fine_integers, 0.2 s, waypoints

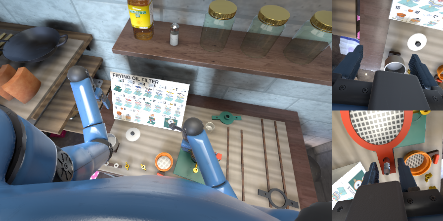R 355 -42 951, 0 0 -100, -99 15 0, 40. L 457 445 1030, 0 0 -100, 0 -100 0, 94. Base. Camera 95 12 1734, 48 10 -87, 19 -98 0
35480,-4231,95069,-20512,23790,54,4006,45708,44488,103013,-31402,0,-20,9400,0,0,0

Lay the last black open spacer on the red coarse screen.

35548,-3698,95442,-20519,23788,39,4006,45740,44525,102986,-31406,0,-22,9400,-6,5,4
